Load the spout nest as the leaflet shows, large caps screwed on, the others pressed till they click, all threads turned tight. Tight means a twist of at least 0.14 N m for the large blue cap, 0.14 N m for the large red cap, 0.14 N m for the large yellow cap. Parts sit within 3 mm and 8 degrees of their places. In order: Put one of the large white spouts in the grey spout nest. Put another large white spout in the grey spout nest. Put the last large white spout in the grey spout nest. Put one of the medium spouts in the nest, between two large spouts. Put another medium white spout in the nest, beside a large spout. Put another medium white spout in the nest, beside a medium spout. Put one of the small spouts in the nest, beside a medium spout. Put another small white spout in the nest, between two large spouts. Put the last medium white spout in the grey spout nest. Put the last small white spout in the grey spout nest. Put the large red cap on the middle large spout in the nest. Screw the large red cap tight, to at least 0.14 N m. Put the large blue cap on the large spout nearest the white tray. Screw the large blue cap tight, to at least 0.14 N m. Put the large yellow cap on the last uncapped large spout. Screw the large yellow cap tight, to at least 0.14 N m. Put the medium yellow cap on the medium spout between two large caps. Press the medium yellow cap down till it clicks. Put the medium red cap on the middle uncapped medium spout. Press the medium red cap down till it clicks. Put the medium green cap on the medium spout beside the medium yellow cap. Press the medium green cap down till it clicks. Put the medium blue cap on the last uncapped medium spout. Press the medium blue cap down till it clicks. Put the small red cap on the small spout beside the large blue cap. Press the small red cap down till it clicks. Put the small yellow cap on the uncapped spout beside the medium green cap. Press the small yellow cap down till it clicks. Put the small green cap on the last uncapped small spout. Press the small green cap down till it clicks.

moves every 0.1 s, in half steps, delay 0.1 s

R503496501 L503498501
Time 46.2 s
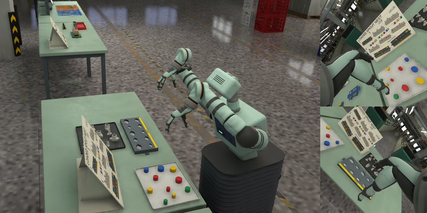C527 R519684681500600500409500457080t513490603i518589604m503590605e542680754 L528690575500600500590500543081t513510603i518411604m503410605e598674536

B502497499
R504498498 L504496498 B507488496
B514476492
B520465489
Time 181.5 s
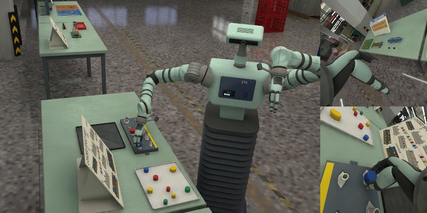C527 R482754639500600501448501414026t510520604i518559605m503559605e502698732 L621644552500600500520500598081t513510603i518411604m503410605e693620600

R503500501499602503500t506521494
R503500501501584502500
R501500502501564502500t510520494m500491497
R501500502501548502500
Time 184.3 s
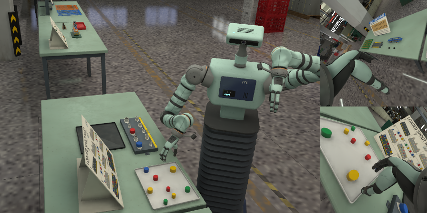C527 R526749596499600501424500434060t512503604i518575606m504575605e522732677 L621644551500600500520500598081t513510603i518411604m503410605e693620600

R525530481
R507522495
hold
hold
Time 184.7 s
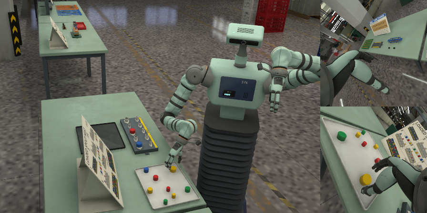C527 R530754593499600501427500432060t512503604i518575606m504575605e522732676 L621644551500600500520500598081t513510603i518411604m503410605e693620601

R501498502500498500500
hold
hold
R498508501t500507500i500496500m500495500e489494500
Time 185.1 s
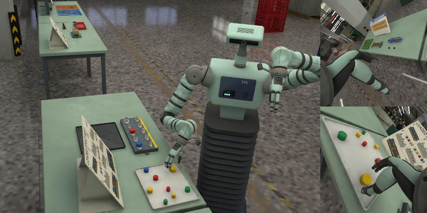C527 R530754593499600501428500431060t512503604i518575606m504575605e521731676 L621644551500600500520500598081t513510603i518411604m503410605e693620600

R496522500497500499500
R497524499i500496500m500495500
R499520503t500505500i500496500m500495500
R501512502t500505500i500496500m500495500
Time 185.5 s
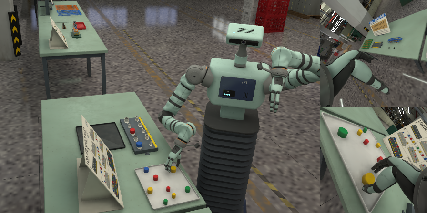C527 R529759593500600500428500431048t512510604i518571606m504570605e519730677 L621644551500600500520500598081t513510603i518411604m503410605e693620600

R501502502i500495500m500495500
Rt500504500i500495500m500495500
Rt500504500i500495500m500495500
Ri500495500m500495500
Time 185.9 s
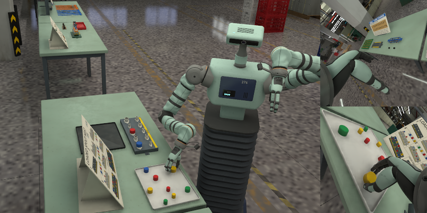C527 R529760593500600500428500431037t512515604i518565606m504563605e519730678 L621644551500600500520500598081t513510603i518411604m503410605e693620600

Rt500503500i500494500m500495500
Rt500503500i500494500m500495500
Rt500504500i500494500m500495500
Rt500499500i500498500m499500500
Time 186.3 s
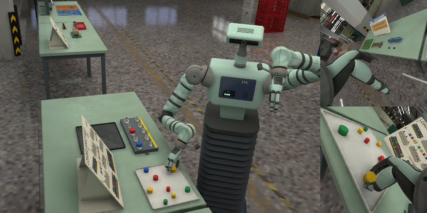C527 R529760593500600500428500431029t512516604i518559606m504558606e519730678 L621644551500600500520500598081t513510603i518411604m503410605e693620600

Rt501505499i500496499m500499499
Rt501511498i500494498m500498499
R501496502t501515497i500492498m500496499
R501484502t501509499i499495499m500498500
R500468504500498500500t501509498i499493498m500497499
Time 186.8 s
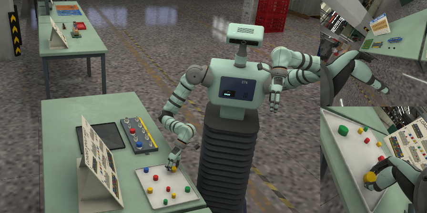C527 R529759593500600500428500431027t513518604i518558605m503558605e519730678 L621644551500600500520500598081t513510603i518411604m503410605e693620600

R494446516500492500500m500496499
R483430531500480500500e467482520
R461446562500462500500
R443470591500444500500t501512498i500492498
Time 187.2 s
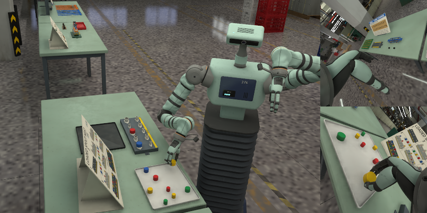C527 R527749596500600500433500426028t513517604i518558605m503557605e516729680 L621644551500600500520500598081t513510603i518411604m503410605e693620600

R436486605502436499500t501514498
R436494607502434499500t501514497i500491498e432378648
R437496604502432499500m501496499e458370637
R439498604500432500500e474360615
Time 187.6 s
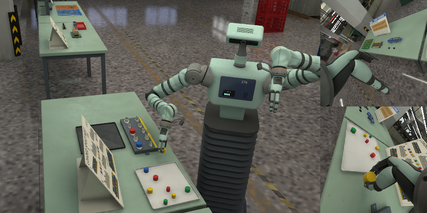C527 R514746618500600500473500404027t513518604i518558605m503557605e497707711 L621644552500600500520500598081t513510603i518411604m503410605e693620600

R439496604499434498500e487358588
R435496603500434500500e500382561
R432496602500436500500e517440551
R432498602500436500500
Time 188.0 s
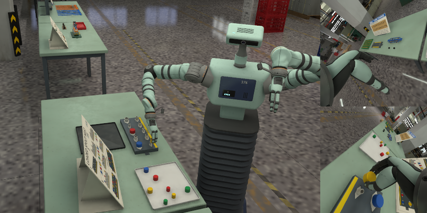C527 R498745643500600501530501405027t513518604i518558605m504558605e496677735 L621644551500600500520500598081t513510603i518411604m503410605e693620600

R435496603500434500500
R436496605500434500500
R436498605502434499500e503506503
R436498605502434499500e497510493
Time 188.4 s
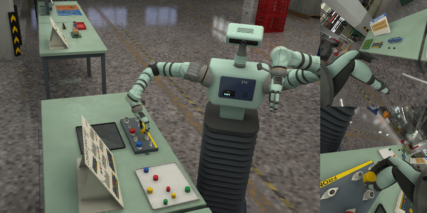C527 R486745663500600499568499427027t513518604i518558605m504558605e500678739 L621644552500600500520500598081t513510603i518411604m503410605e693620600

R437496602503434501500
R437498604503434501500
R436498607503432501500
R437498604503434501500
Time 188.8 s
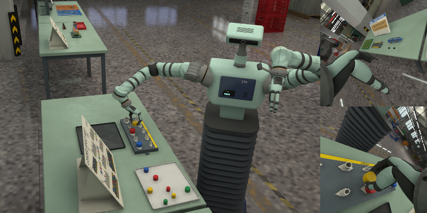C527 R472745686501600499595499469027t513518604i518558605m504558605e499678737 L621644551500600500520500598081t513510603i518411604m503410605e693620600

R443500596503440503500
R452502581503448503500
R468506557503464501500
R482510534503472501500
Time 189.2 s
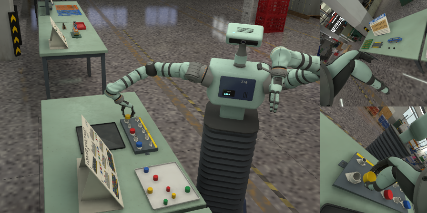C527 R459746708501600499599499517027t513518604i518558605m504558605e495678733 L621644551500600500520500598081t513510603i518411604m503410605e693620600

R492506516503444503500e497506493
R499500507503408503500
R501496502501392502500
R502496499500392500500
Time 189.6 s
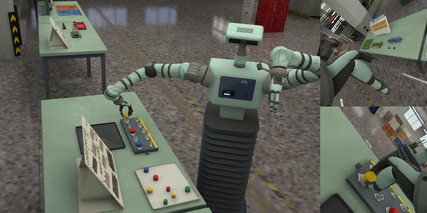C527 R457748711500600500576500565027t513518604i518558605m504558605e496680733 L621644551500600500520500598081t513510603i518411604m503410605e693620600

R502496499501392502500
R503496501501400502500
R503496501501440502500
R501498502500480500500
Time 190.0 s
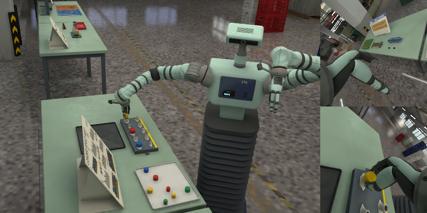C527 R457747711500600500510500600027t513518604i518558605m504558605e504689740 L621644552500600500520500598081t513510603i518411604m503410605e693620600

Rt500511498i499492498
Rt500509499i499494499
hold
Rm500497499
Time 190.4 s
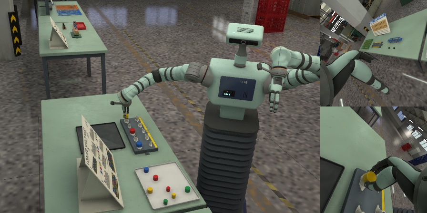C527 R456748711500600500506500600027t513518604i518558605m504558605e505689740 L621644551500600500520500598081t513510603i518411604m503410605e693620600

R505496502t501510498
hold
hold
R503498501
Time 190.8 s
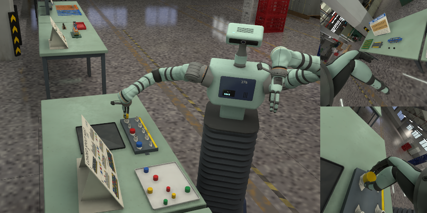C527 R457748711500600500506500600027t513518605i518558606m504558605e505689740 L621644551500600500520500598081t513510603i518411604m503410605e693620600

hold
hold
R506502504
R509508505
R506512504
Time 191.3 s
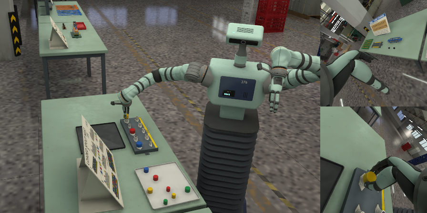C527 R457749711500600500506500600027t513518605i518558606m504558605e505690740 L621644551500600500520500598081t513510603i518411604m503410605e693620600

R505514502
R503512501
R502510499
R503506501
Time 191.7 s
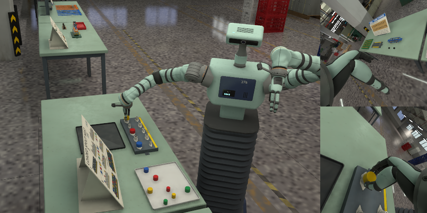C527 R458752711500600500506500600027t513518605i518558606m504558605e506693740 L621644551500600500520500598081t513510603i518411604m503410605e693620600

hold
Rt500511497i499493498m500496498
Rt500512497i499492498
R503498501500508500500t501515496i500490497m500495498
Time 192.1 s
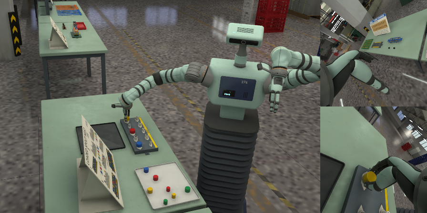C527 R458753711500600500506500600027t513518604i518558605m503557605e506694740 L621644551500600500520500598081t513510603i518411604m503410605e693620600

R503500501500548500500t501516496
R503502503500590500500i500490497
R503502503500608500500e459460465
R503502503500612500500
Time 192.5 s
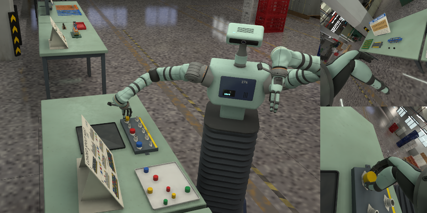C527 R458753712500600500559500580027t512518604i519557605m503557604e498685734 L621644551500600500520500598081t513510603i518411604m503410605e693620600

R503502503498614501500
R503500503498614501500
R503500501500612500500
R503502501500612500500
